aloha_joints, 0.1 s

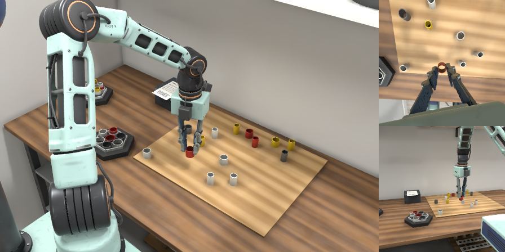R joints -54 34 -54 110 34 54 -37, 475 92 114, 0 -1 -100, 34 -94 1, 26. Torso joints 298. Base. Camera -261 -518 907, 61 51 -60, 65 -76 1
[-0.943, 0.602, -0.945, 1.914, 0.599, 0.935, -0.637, 0.19, 0.298, 0.000, 0.000, 0.000]

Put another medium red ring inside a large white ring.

[-1.031, 0.573, -0.899, 1.921, 0.562, 0.924, -0.634, 0.15, 0.298, 0.000, 0.000, 0.000]
